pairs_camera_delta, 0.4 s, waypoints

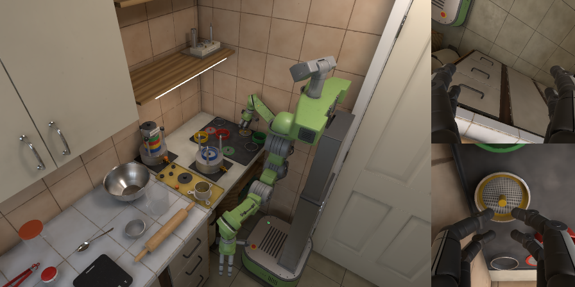R 212 -128 1976, -18 67 72, -58 52 -63, 23, tips 18 -19 147, 18 19 146, -18 19 146, -18 -19 146. L 51 499 1159, 0 77 63, -13 63 -77, 126, tips 18 74 147, 18 -74 147, -18 -74 147, -18 74 147. Base. Camera 1221, 0 -77 -63

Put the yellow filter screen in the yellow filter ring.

R: position x=-1 y=+16 z=+15 rotation rx=-0.4 ry=-0.2 rz=+0.3 grip=-1 thumb thumb_x=+0 thumb_y=+0 thumb_z=+0 index index_x=+0 index_y=+0 index_z=+0 middle middle_x=+0 middle_y=+0 middle_z=+0 ring ring_x=+0 ring_y=+0 ring_z=+0 | L: position x=+0 y=+0 z=+0 rotation rx=+0.1 ry=+0.0 rz=+0.1 | base forward=+0 left=+0 turn_left=+0.0
